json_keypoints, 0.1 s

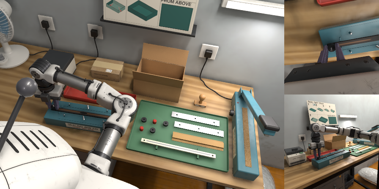R 643 310 77, -1 -1 -100, 14 -99 1, 23. Base. Camera 58 -219 945, 66 14 -74, 26 -97 5
{"arm": {"points": [643.7, 310.3, 197.4, 639.8, 330.9, 77.3, 645.6, 288.1, 77.5]}, "base": [0.0, 0.0, 0.000]}

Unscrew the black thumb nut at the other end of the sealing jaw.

{"arm": {"points": [644.3, 309.7, 197.3, 632.5, 323.2, 77.4, 653.0, 295.8, 77.2]}, "base": [-0.2, -0.1, 0.000]}
